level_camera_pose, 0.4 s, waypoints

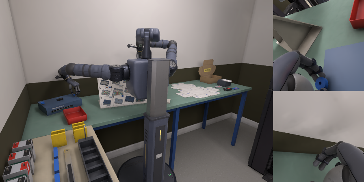R 22 218 1579, 0 100 0, 8 0 100, 30, tips 15 24 124, 24 69 125, 6 69 125, -10 40 66, -21 39 60. L -549 464 1331, 1 100 0, -98 1 22, 17, tips 14 -29 124, 24 -61 125, 6 -63 125, -10 -43 56, -22 -42 51. Base. Camera 547, 0 31 95, 100 -1 0
R505555645500600500508500600030t500500500i500500500m500500500r500500500l500500500 L363616583501600500402501522017t500500500i500500500m500500500r500500500l500500500 B500500500

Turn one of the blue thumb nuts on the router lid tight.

R506555645500600500508500600030t499500500r500500499 L363616583500600500400500506018t501502500i500498500m499499500
